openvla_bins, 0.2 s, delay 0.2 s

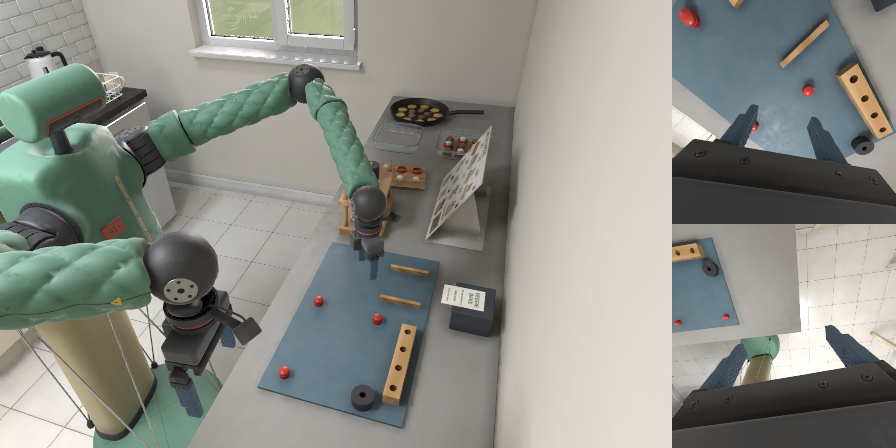R -182 219 697, 2 80 60, -21 59 -78, 110. L 85 114 1287, 2 80 61, 31 57 -76, 70. Base. Camera 1900, -3 -80 -60

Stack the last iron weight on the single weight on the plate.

128 128 128 128 128 128 255 125 157 102 128 128 128 162 128 128 128
